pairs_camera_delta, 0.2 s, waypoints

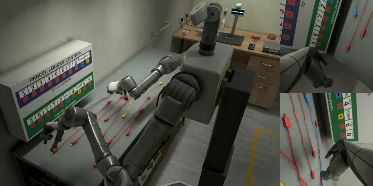R -158 3 1639, 9 29 95, -98 -12 13, 29, tips 13 18 134, 16 80 136, 7 47 80, -10 43 71. L -428 244 1160, -39 91 12, 73 39 -57, 32, tips 13 -16 134, 16 -81 136, 7 -47 80, -11 -44 71. Base. Camera 1028, 3 -83 -56

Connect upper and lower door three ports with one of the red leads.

R: position x=-22 y=+10 z=+16 rotation rx=+0.0 ry=+4.4 rz=+3.4 grip=-10 thumb thumb_x=+1 thumb_y=+7 thumb_z=+0 index index_x=+0 index_y=-6 index_z=+0 middle middle_x=+0 middle_y=+0 middle_z=+1 ring ring_x=+0 ring_y=+0 ring_z=+0 | L: position x=-9 y=+7 z=+54 rotation rx=-1.3 ry=-4.7 rz=-1.2 grip=-12 thumb thumb_x=+1 thumb_y=-8 thumb_z=+0 index index_x=+0 index_y=+11 index_z=+0 middle middle_x=+0 middle_y=+0 middle_z=+0 ring ring_x=+0 ring_y=+0 ring_z=+0 | base forward=+0 left=+0 turn_left=+0.0
